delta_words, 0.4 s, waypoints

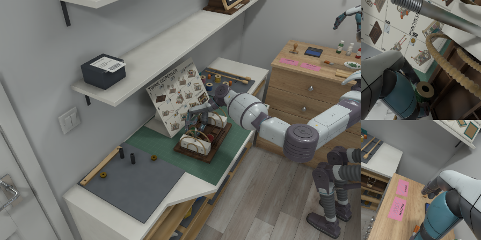R 1023 674 1712, 0 100 0, -69 0 72, 119, tips 21 -14 152, 30 130 154, 6 130 155. L 56 964 1105, -29 79 -55, 89 0 -46, 21, tips 21 -29 153, 22 -86 154, 9 -56 78. Base. Camera 1034, 0 63 78, 100 1 0

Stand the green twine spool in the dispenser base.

R right 0t500500500i500500500 L left 1 down 4 near 1 tipaway 1 cw 1 close 15t501491498i501509498m500501501 B500500500
